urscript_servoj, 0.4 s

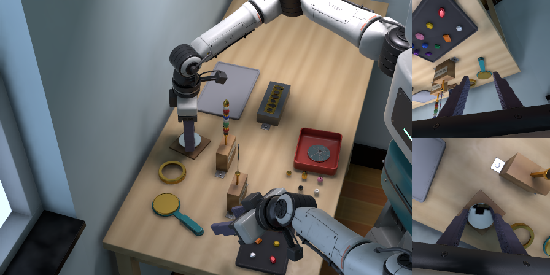R joints 93 67 -112 81 -86 71 -151, 469 -475 28, 0 0 -100, 28 96 0, 58. L joints 104 15 -117 103 -109 27 -140, 484 -114 130, 31 -60 -74, 89 46 0, 52. Torso joints 378. Base. Camera 763 709 1279, -19 -67 -72, -96 29 -2
servoj([1.6243, 1.1730, -1.9559, 1.4168, -1.4935, 1.2421, -2.6319]) # right
rq_move(140) # right
servoj([1.8181, 0.2698, -2.0469, 1.7908, -1.9077, 0.4720, -2.4350]) # left
rq_move(152) # left
set_torso([0.378])
set_base([0.000, 0.000, 0.0000])

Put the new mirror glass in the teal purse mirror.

servoj([1.6932, 1.1871, -1.9189, 1.4474, -1.4930, 1.3438, -2.6153]) # right
rq_move(160) # right
set_base([0.000, 0.000, -0.0001])
